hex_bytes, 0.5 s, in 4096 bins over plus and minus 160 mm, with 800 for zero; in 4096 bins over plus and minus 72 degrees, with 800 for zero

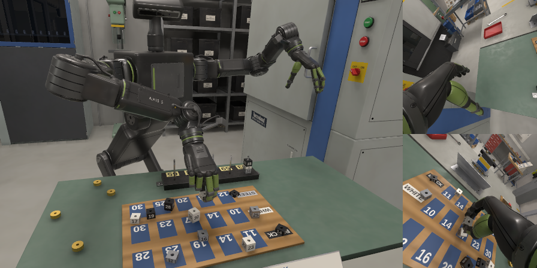R 23 383 579, 1 100 -1, 41 -1 -91, 19, tips 15 30 124, 24 64 125, 7 64 125, -10 41 57, -21 41 52. L 392 144 949, 0 100 0, -72 0 70, 96, tips 15 12 123, 21 -106 124, 4 -106 125, -13 -107 122, -28 -104 102. Base. Camera 480, 1 34 94, 100 -3 0

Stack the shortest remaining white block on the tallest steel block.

B1831866F7FD806871F408008008008008008008008008007F58127F37F98147EC7F4800803800800800000800800800800800800800800800800800800800800800800800800
